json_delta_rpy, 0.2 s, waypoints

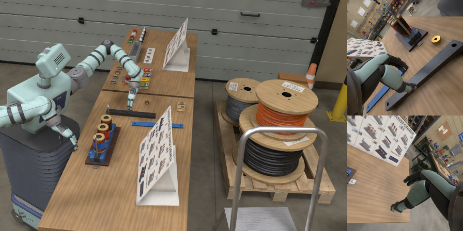R 503 -258 1053, 0 0 -100, 100 0 0, 66, tips 12 0 105, 18 79 106, 3 79 105. L 407 347 884, -1 0 -100, -43 90 0, 44, tips 13 -11 105, 20 -68 106, 5 -68 105. Base. Camera 1437 -1107 2085, -37 73 -58, 87 49 6

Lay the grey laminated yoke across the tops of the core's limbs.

{"right": {"position": {"x": -0.4, "y": 0.0, "z": -0.1}, "grip": 0.81, "thumb": {"thumb_x": 0.1, "thumb_y": 0.8, "thumb_z": 0.0}, "index": {"index_x": -0.1, "index_y": -0.5, "index_z": -0.1}, "middle": {"middle_x": 0.0, "middle_y": 0.2, "middle_z": 0.0}}, "left": {"position": {"x": -0.2, "y": 0.0, "z": 0.3}, "rotation": {"roll": 0.0, "pitch": -0.1, "yaw": 0.0}, "thumb": {"thumb_x": 0.1, "thumb_y": 0.3, "thumb_z": 0.0}, "index": {"index_x": -0.1, "index_y": 0.6, "index_z": 0.0}, "middle": {"middle_x": 0.0, "middle_y": 0.3, "middle_z": 0.0}}, "base": {"forward": 0.0, "left": 0.2, "turn_left": 0.0}}
